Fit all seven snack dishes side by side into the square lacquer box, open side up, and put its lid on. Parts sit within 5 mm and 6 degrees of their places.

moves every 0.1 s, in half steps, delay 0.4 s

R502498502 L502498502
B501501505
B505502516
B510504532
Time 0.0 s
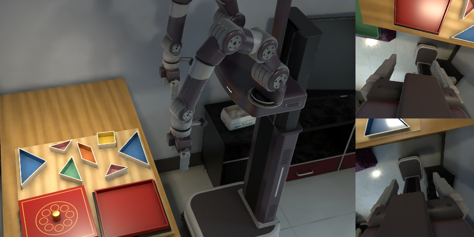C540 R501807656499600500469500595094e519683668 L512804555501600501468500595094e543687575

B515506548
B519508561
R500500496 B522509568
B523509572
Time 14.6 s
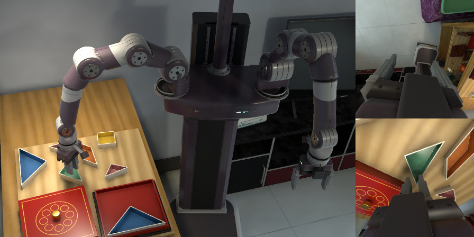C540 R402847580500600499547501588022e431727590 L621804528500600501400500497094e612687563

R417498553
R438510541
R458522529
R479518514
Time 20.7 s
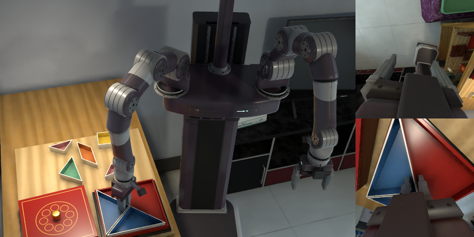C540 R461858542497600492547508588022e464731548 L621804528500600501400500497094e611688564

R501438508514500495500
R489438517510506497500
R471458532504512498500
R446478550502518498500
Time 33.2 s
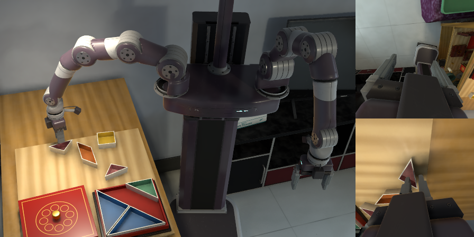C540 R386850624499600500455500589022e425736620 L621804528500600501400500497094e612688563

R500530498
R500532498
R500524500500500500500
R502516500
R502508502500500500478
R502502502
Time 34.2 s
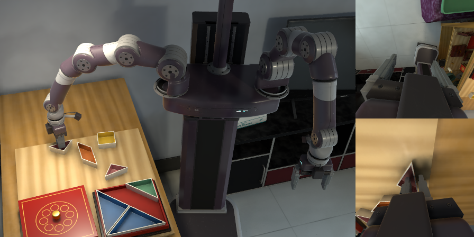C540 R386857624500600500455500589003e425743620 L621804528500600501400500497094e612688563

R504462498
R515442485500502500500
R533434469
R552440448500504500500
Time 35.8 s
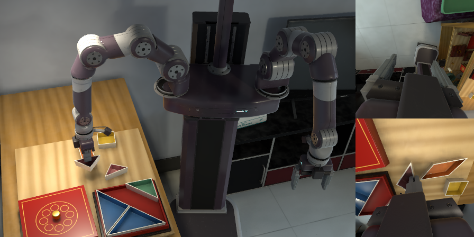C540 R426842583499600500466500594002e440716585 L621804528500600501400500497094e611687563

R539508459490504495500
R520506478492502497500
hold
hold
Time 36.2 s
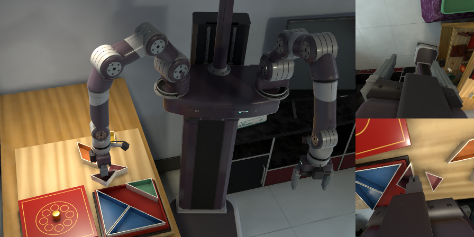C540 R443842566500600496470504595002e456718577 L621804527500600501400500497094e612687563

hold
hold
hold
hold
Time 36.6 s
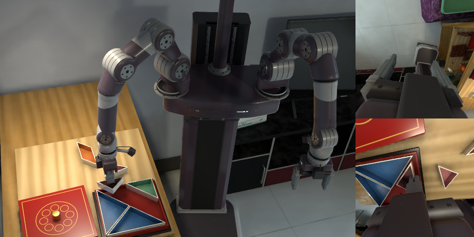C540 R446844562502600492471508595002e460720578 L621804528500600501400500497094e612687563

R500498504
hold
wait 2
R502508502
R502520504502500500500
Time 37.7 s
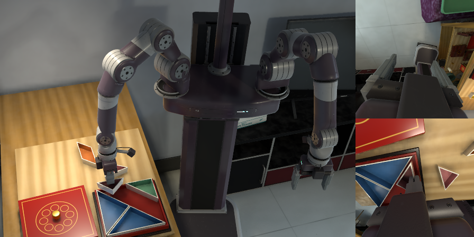C540 R446847562502600493471507596002e459723577 L621804528500600501400500497094e612687563

R498520504
R498512502
R498506502500500500520
hold
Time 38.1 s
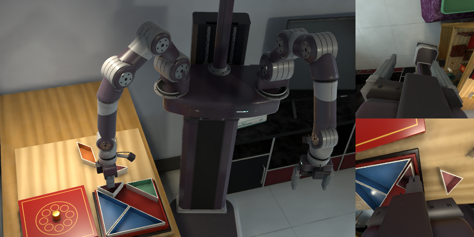C540 R446852562502600493471507596002e458727577 L621804528500600501400500497094e612687563

hold
hold
hold
hold
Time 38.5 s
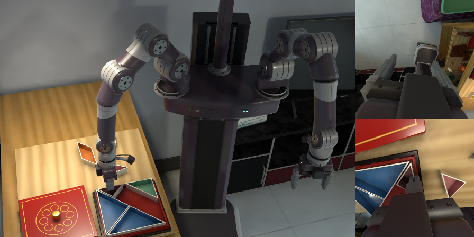C540 R445855562502600493471507596019e457731577 L621804528500600501400500497094e612687563

R500478502506500502500
R497458508514500505500
R492456521512500505500
R489468539504502502500
R479480564
R473490586500504500500
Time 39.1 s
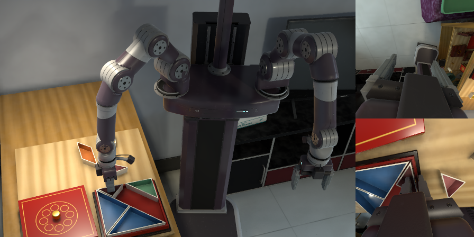C540 R445852563501600496471504596022e454725572 L621804528500600501400500497094e612687563

R472498602502504500500
R475500610502504500500
R481500613502504500500
R487500613502504500500
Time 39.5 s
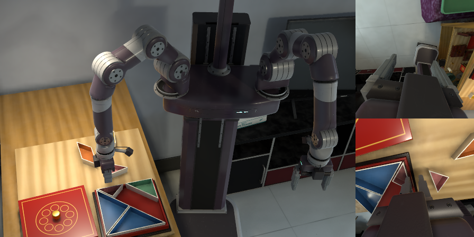C540 R441846572499600499472501596022e450720581 L621804528500600501400500497094e612687563

R495500616502504500500
R499500614502504500500
R505502605500504500500e489500587 Le500500498
R509504591500504500500
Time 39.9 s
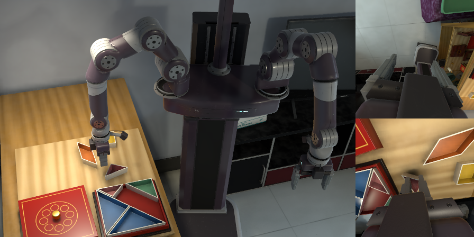C540 R436846592499600499475501597022e446720595 L621804528500600501400500497094e612687563

R511514567
R510524545
R506520523
R505508506500502502500
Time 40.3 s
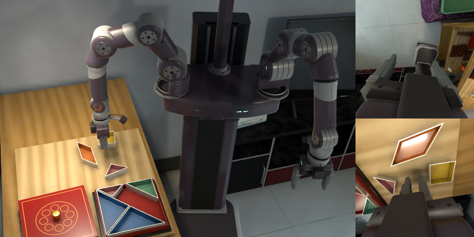C540 R434846617500600500478500598022e445721618 L621804528500600501400500497094e612687562

R502500500
R502498500500500500500
hold
hold
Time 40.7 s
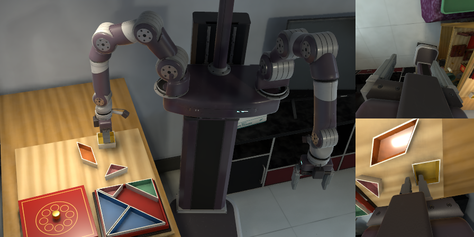C540 R435850626500600500479500598022e444724624 L621804528500600501400500497094e612687562

R500516500e486514503
R500532500e476532504
R502546500
R500546500
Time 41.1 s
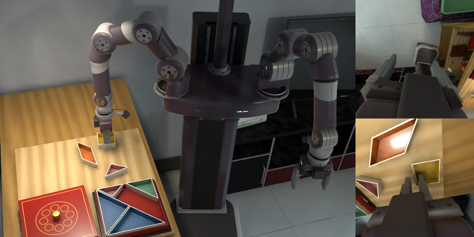C540 R435850626500600500479500598022e443724624 L621804528500600501400500497094e612687562

R500532500
R502514500
hold
hold
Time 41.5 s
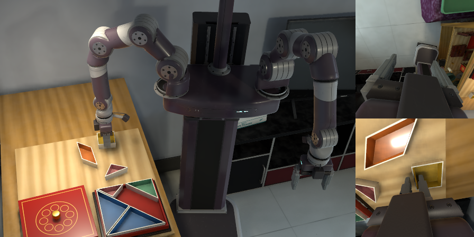C540 R435858626500600500479500598022e440732625 L621804528500600501400500497094e612687563

hold
R500500500500500500478
hold
hold
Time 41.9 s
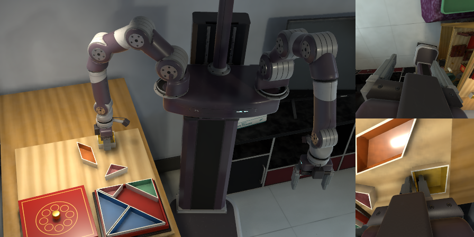C540 R435861626500600500479500598022e439734625 L621804528500600501400500497094e612687563

hold
R502498500
R502484500
R502466498
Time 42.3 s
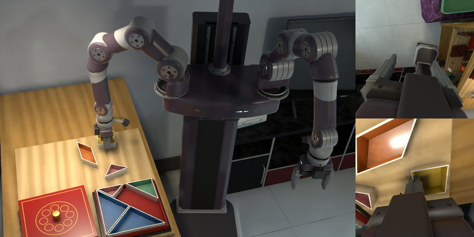C540 R435861626500600500479500598004e439734624 L621804528500600501400500497094e612687563

R497446484500496500500e495446486 Le500500502
R495434461500490500500e487436465 Le500500504
R495440433500482500500e489442439 Le500500504
R493452411500474500500
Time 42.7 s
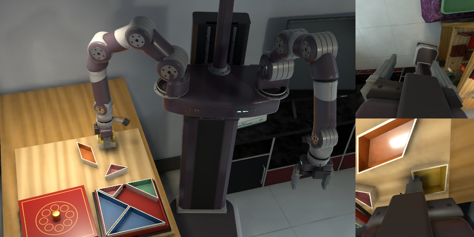C540 R435858625500600500479500598002e440731624 L621804528500600501400500497094e612687563

R500472396500470500500
R509490388498468500500e506492398 Le500500502
R519498387498468500500e512500397
R527498390498468500500e524500400
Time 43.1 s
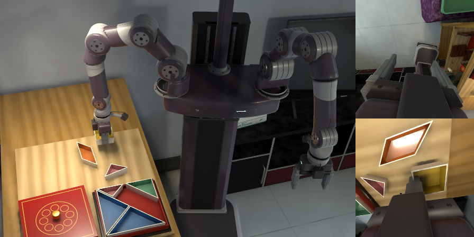C540 R434846615499600501470499595002e438719612 L621804528500600501400500497094e611688563

R539498393498466500500e536500401
R549498396498466500500e546502403
R558498400498468500500
R566498405500468500500
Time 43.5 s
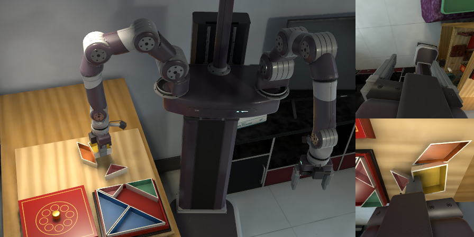C540 R436844592499600501450499586002e441717590 L621804528500600501400500497094e611687563

R575500412500466500500
R581500420500466502500
R580502432502470504500
R575504444504474504500
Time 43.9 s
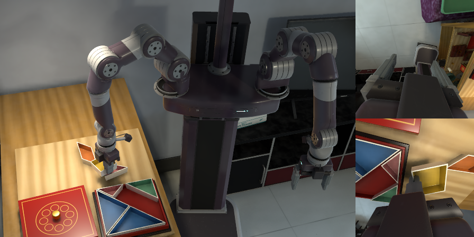C540 R445844572499600500433499574002e449718575 L621804528500600501400500497094e611687563

R559508461503480506500
R540512475503484506500
R521508488
hold
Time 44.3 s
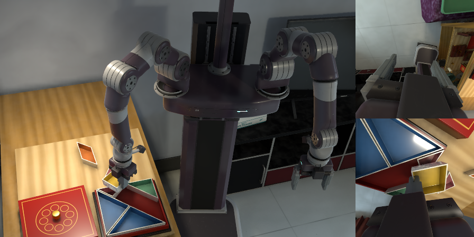C540 R461845556497600501418497557002e464718557 L621804528500600501400500497094e611687563

hold
hold
R502510504
R502520504498500500500
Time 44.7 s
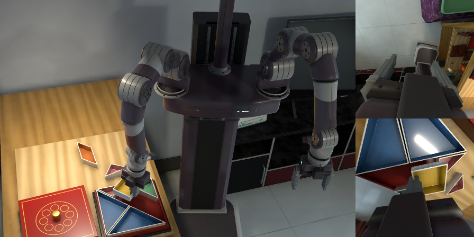C540 R471847549493600504412492547002e475720547 L621804528500600501400500497094e611687563

R502524504
R500522502
R500524502
R498524502
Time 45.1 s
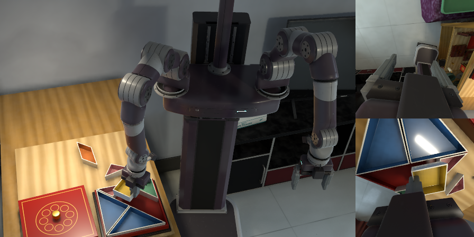C540 R471848549493600503412493547002e475721547 L621804528500600501400500497094e611687563

R498522504
R500520504
R500512502
R502506502500500500520
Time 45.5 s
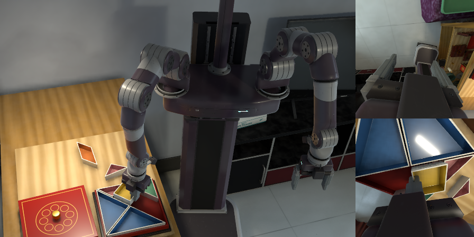C540 R471853549494600503412493548002e474727547 L621804528500600501400500497094e612687563

hold
R500500502
hold
hold
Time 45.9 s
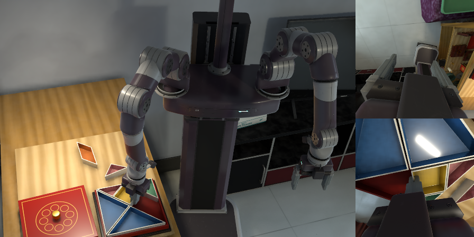C540 R470858550494600503412493548004e474731546 L621804528500600501400500497094e611687563

hold
R502466500495500494500
R502436502493502487500
R493436517495506492500
R481458539498514496500
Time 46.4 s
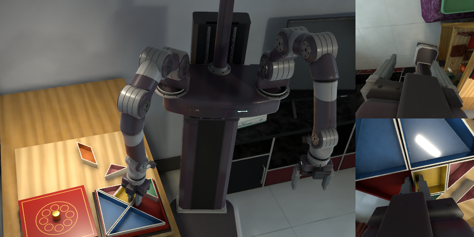C540 R470858550494600503412493547022e473732547 L621804528500600501400500497094e611687563

R467480560500524498500
R454492576502532500500
R446498592502538500500
R444498598500540500500
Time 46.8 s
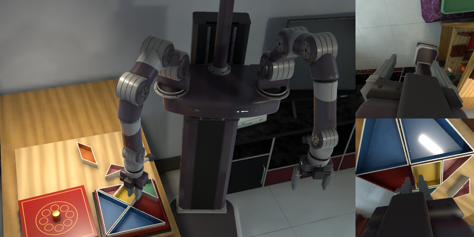C540 R470849551499600499413499549022e472722553 L621804528500600501400500497094e611687563

R446498596502540500500
R451502586502536500500
R463514565502528502500
R476522544502518502500
